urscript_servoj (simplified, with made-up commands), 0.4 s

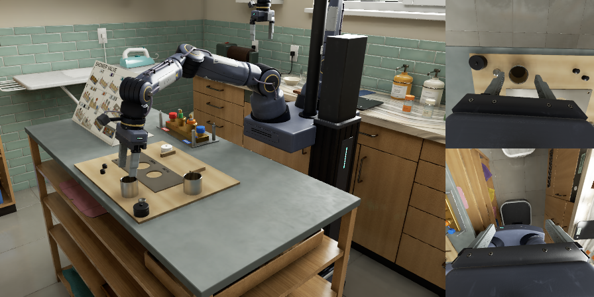R joints -42 10 -3 90 -15 92 39, 348 -79 367, 0 0 -100, 0 -100 0, 110. L joints 79 54 -66 43 65 75 -33, -27 841 94, 2 20 -98, 100 -7 1, 65. Torso joints 561. Base. Camera -947 1272 563, 70 -60 -38, -65 -76 1
right: servoj([-0.7245, 0.1800, -0.0610, 1.5703, -0.2625, 1.6120, 0.6818])
right: rq_move(0)
left: servoj([1.3748, 0.9404, -1.1490, 0.7548, 1.1323, 1.3004, -0.5802])
left: rq_move(104)
set_torso([0.561])
set_base([0.000, 0.000, 0.0000])

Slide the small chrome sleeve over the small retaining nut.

left: servoj([1.3741, 0.9549, -1.1377, 0.7719, 1.1365, 1.2752, -0.5933])
set_base([0.000, 0.000, 0.0001])
